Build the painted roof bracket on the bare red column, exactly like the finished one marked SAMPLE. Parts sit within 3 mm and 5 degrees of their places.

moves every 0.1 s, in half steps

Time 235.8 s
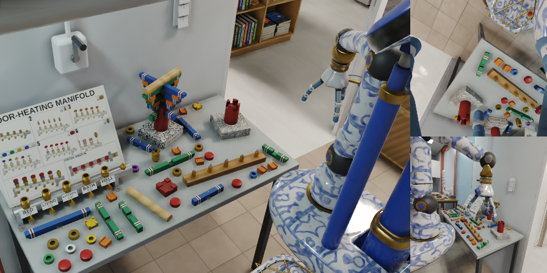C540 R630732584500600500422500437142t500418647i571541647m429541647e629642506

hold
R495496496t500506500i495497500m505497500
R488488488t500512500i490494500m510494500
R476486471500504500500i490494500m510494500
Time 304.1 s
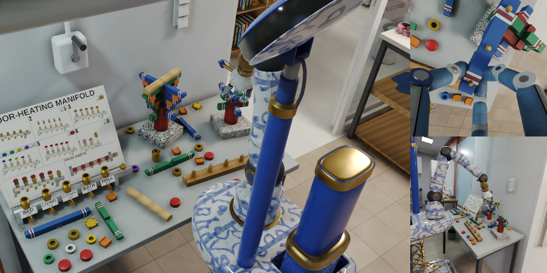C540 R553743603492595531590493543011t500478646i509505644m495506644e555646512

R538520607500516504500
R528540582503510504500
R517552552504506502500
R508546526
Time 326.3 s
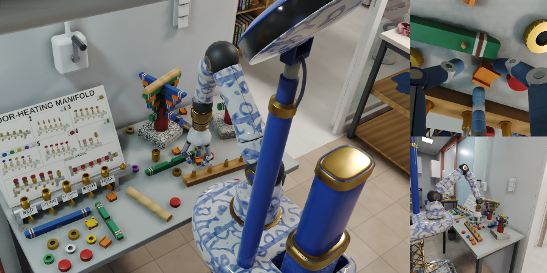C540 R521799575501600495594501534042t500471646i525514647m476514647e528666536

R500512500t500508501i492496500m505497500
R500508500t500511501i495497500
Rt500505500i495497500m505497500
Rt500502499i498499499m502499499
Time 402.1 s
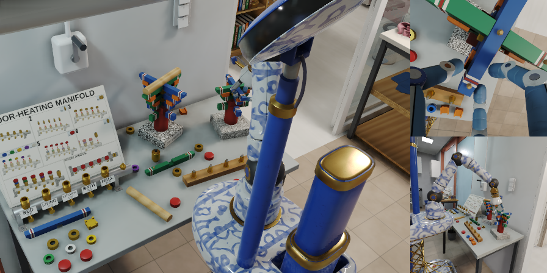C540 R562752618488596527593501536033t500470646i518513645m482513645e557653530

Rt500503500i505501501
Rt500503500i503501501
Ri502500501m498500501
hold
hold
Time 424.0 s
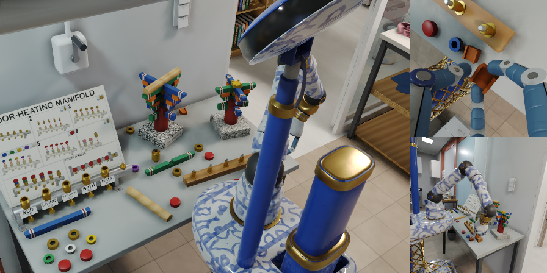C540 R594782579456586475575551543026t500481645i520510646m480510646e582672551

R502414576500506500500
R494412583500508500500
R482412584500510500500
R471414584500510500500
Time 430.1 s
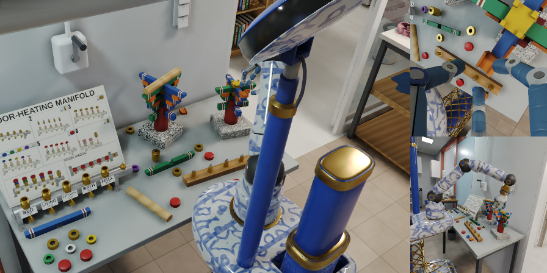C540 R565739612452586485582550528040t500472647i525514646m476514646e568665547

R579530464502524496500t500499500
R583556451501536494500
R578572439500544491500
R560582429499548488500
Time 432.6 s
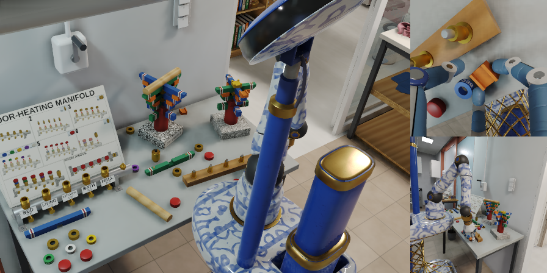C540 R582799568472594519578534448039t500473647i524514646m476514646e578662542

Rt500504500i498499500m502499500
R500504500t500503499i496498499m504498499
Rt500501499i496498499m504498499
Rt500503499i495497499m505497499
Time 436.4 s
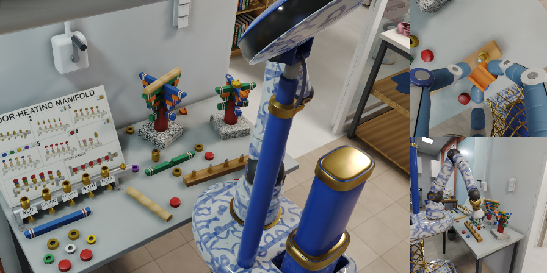C540 R584771582473594521574534443028t500480645i520510646m479510646e568651526

R497424594500516500500
R489428599500518500500
R483430601499520502500
R474434601499520502500
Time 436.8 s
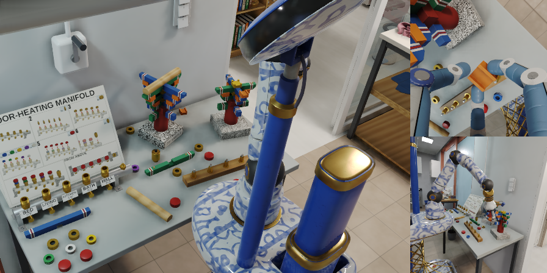C540 R582753605476594524565534432028t500480645i520510646m479510646e563652528

R466438599502520501500
R454444598503520499500
R443448597502520501500
R434454593502520501500
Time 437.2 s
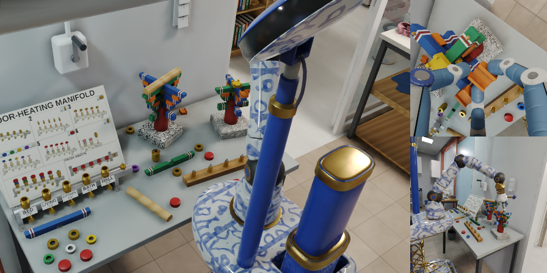C540 R572741626480594527554534423028t500480645i520510646m479510646e557656536

R427462587502518501500
R417476582502516501500
R410492577502514501500
R422514561502510501500
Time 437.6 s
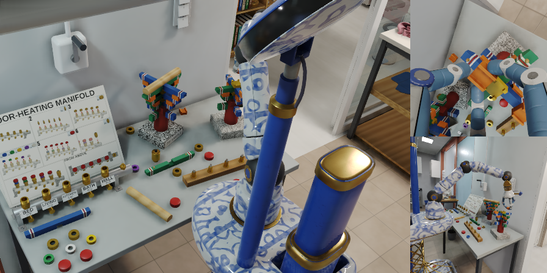C540 R555736643483594529546534418028t500480645i520510646m479510646e549665545

R441532541502508501500
R467534522
R487526509
R497514501
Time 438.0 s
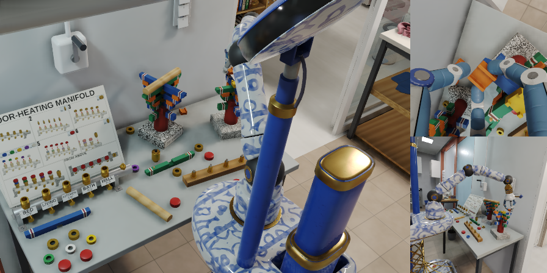C540 R549742647484594530543534417028t500480645i520510646m479510646e546670549

R501506498
hold
hold
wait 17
R500502500
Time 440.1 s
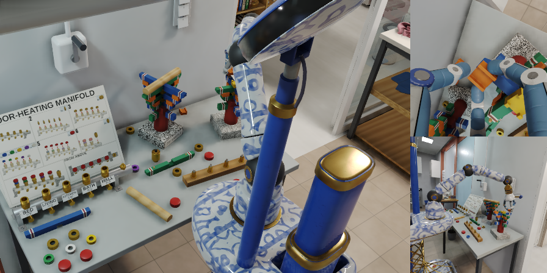C540 R549742647484594530543535417028t500480645i520510646m479510646e546670549

R499504502502500501500
R499508502
R500508500
R500510500
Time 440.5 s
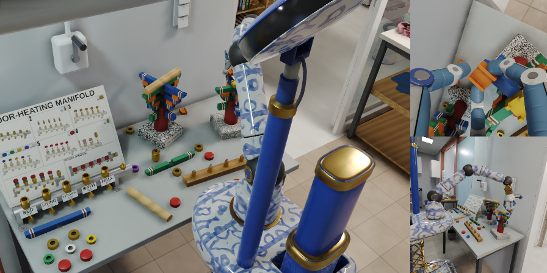C540 R549743648483594531543535417028t500480645i520510646m479510646e546670549

R500510500
R500510500
R500508500
R500508500
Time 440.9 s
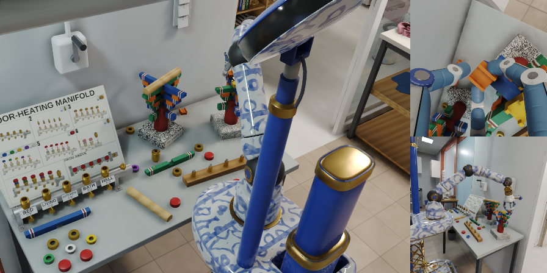C540 R549745648483594531543535417028t500480645i520510646m479510646e545670549

hold
hold
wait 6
R499502502t500499500i497501499m503500499
Rt500496501i500502500m500502500
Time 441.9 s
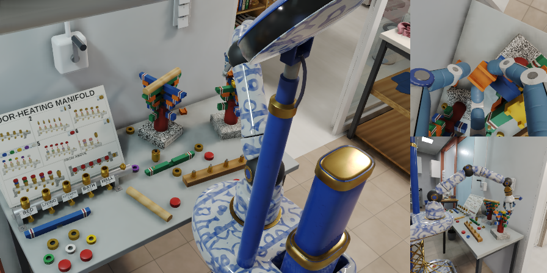C540 R548746648483594531543535417028t500479645i520509646m479510646e545670549

R499500502t500494501i503504500m498503500
Rt500494501i504504500m497504500
Ri504504500m497503500
Ri502502500m498502500
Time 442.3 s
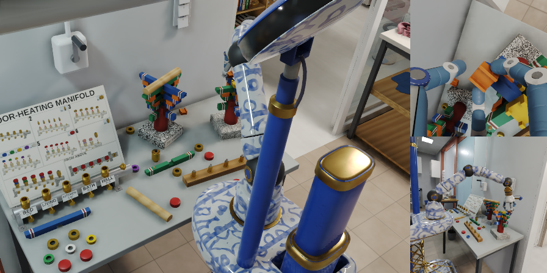C540 R548746648483594531543535417038t500473646i524513646m477513646e545671550

Rt500499500
hold
R500498500
R497480501
R491460500
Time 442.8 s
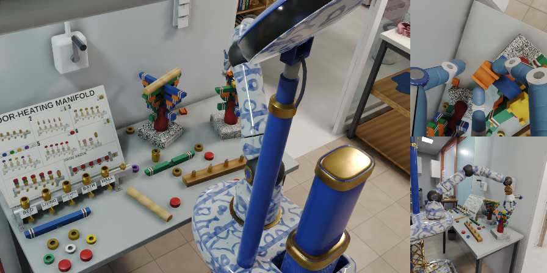C540 R548743648483594531543535417040t500472647i524514646m476514646e545670549

R468450498502502501500
R441458498504502502500t500499500i501500500m499500500
R417490498505502503500
R408528498509504504500
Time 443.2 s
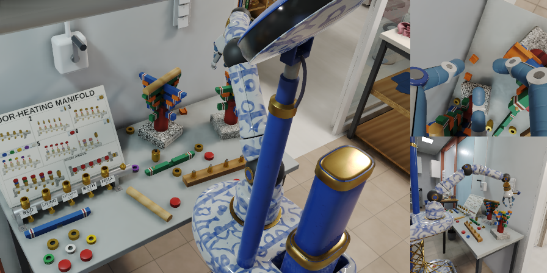C540 R537736648483593534542538418041t500472647i525514646m475514646e541668546

R413568501510506507500
R426596502512506508500
R440614505514506507500
R447620504514508507500
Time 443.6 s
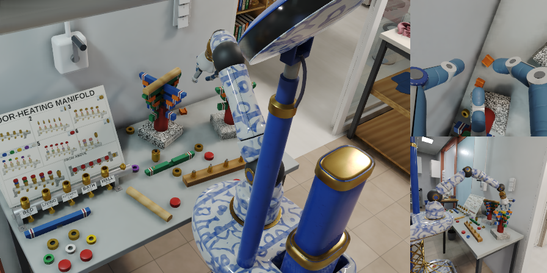C540 R519757649480588543536548420042t500471647i525514646m475514646e534672546

R451622505514508507500
R453622506514506507500
R456614508511504505500
R463600507509504504500
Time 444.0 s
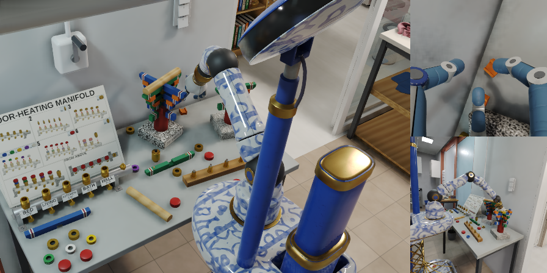C540 R509781651478583551531556423042t500471647i525514647m475514646e530681552

R471576506
R482550505
R492524503
hold
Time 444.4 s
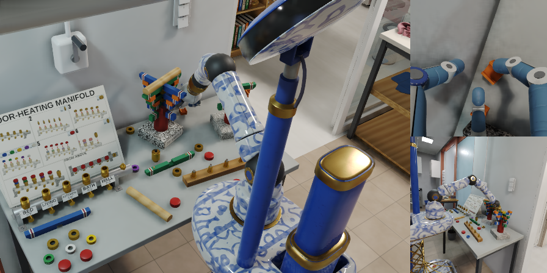C540 R506790652478582553530557424042t500471647i525514647m475514646e530688556

hold
R500502500
R499504502
R496514503
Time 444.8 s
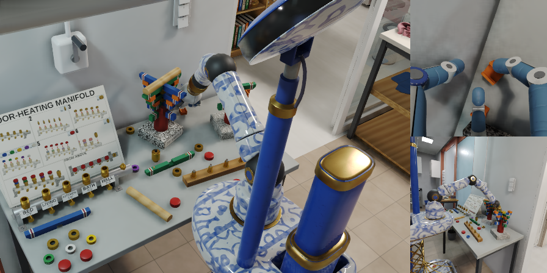C540 R506791652478582553530557424042t500471647i525514647m475514646e530688556

R496524505
R496530505
R496530503
R499526502
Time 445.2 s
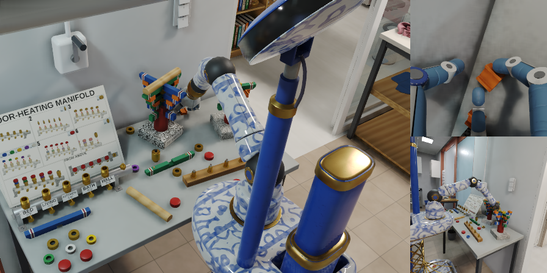C540 R505797653478582553530557424042t500471647i525514647m475514646e530692558

R499518502t500503500i498499500m502499500
R500512500t500508500i493496500m507496500
Rt500501500i498499500m502499500
R501504498t500503499i495498499m505497499
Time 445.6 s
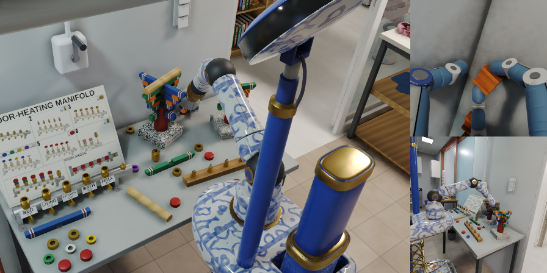C540 R505799653478582553530557424033t500476647i522512647m478512647e530694559

R500502500t500503500i497499500m503499500
Ri496498500m504498500
Rt500504500i501501500m499501500
Rt500500499i498499499m502499499
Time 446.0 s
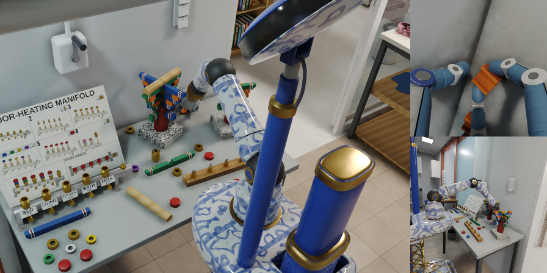C540 R505799653478582553530557424030t500480646i521512647m479512647e530694559

Rt500502499i495498498m505498498
R500496500
R501488498
R501480498
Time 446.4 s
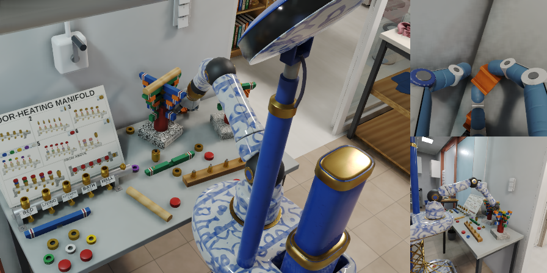C540 R505797653478582553530557424027t500481645i520510646m480510646e530693559

R500476500
R500474500
R500476500
R500486500
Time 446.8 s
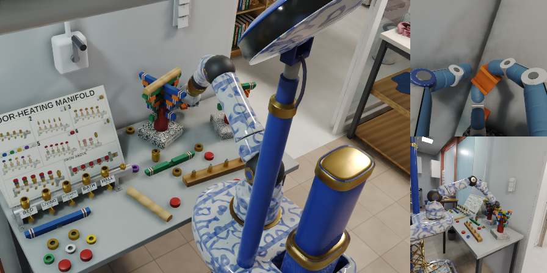C540 R505792653478582553530557424027t500481645i520510646m480510646e529690557

R500496500
hold
hold
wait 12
R507480499
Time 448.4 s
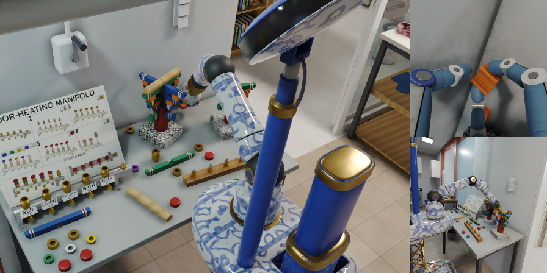C540 R505791653478582553530557424027t500481645i520510646m480510646e529689556

R514454498
R526424497499498502500
R536402495500492500500
R545390493500468500500
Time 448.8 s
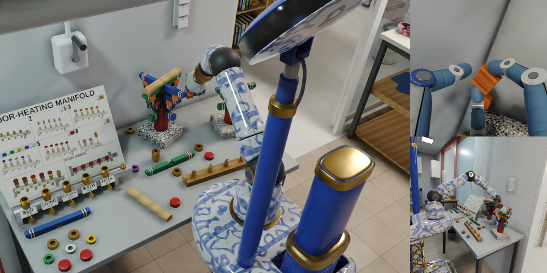C540 R511774652475582552533558425027t500481645i520510646m480510646e532680552

R547388489500444500500
R546394491500430500500
R542404491498426499500
R538412489498424499500
